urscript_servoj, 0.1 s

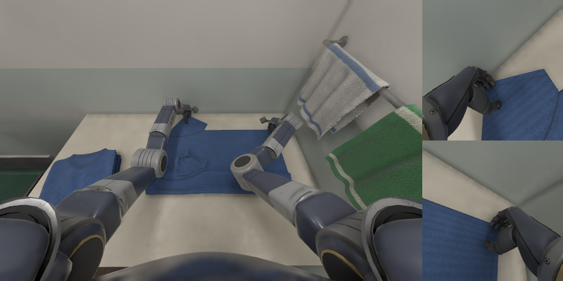R joints -19 50 72 66 -26 -55 -35, 620 -342 816, 0 0 -100, 97 -24 1, 37, tips 15 21 124, 21 73 125, 4 73 125, -13 74 122, -28 76 109. L joints -3 55 -2 29 6 -47 -8, 726 146 816, 0 0 -100, -99 17 0, 40, tips 15 -19 124, 21 -74 125, 4 -74 125, -12 -75 122, -28 -77 109. Torso joints 604. Base. Head 0 54. Camera 107 0 1455, 58 0 -81, 0 -100 0
servoj([-0.3271, 0.8649, 1.2516, 1.1481, -0.4559, -0.9568, -0.6050]) # right
rq_move(157) # right
set_thumb([0.015, 0.021, 0.124]) # right
set_index([0.021, 0.073, 0.125]) # right
set_middle([0.004, 0.073, 0.125]) # right
set_ring([-0.013, 0.074, 0.122]) # right
set_little([-0.028, 0.076, 0.109]) # right
servoj([-0.0478, 0.9571, -0.0270, 0.5108, 0.1125, -0.8208, -0.1471]) # left
rq_move(149) # left
set_thumb([0.015, -0.019, 0.124]) # left
set_index([0.021, -0.074, 0.125]) # left
set_middle([0.004, -0.074, 0.125]) # left
set_ring([-0.012, -0.075, 0.122]) # left
set_little([-0.028, -0.077, 0.109]) # left
set_torso([0.604])
set_base([0.000, 0.000, 0.0000])
set_head([0.0004, 0.9495])

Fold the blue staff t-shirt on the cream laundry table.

servoj([-0.3243, 0.8629, 1.2518, 1.1405, -0.4551, -0.9505, -0.6047]) # right
rq_move(162) # right
set_thumb([0.015, 0.022, 0.125]) # right
set_index([0.021, 0.071, 0.125]) # right
set_middle([0.004, 0.071, 0.125]) # right
set_ring([-0.013, 0.072, 0.122]) # right
set_little([-0.028, 0.073, 0.109]) # right
servoj([-0.0465, 0.9569, -0.0267, 0.5061, 0.1134, -0.8181, -0.1497]) # left
rq_move(158) # left
set_thumb([0.015, -0.022, 0.124]) # left
set_index([0.021, -0.072, 0.125]) # left
set_middle([0.004, -0.072, 0.125]) # left
set_ring([-0.012, -0.073, 0.122]) # left
set_little([-0.028, -0.075, 0.109]) # left
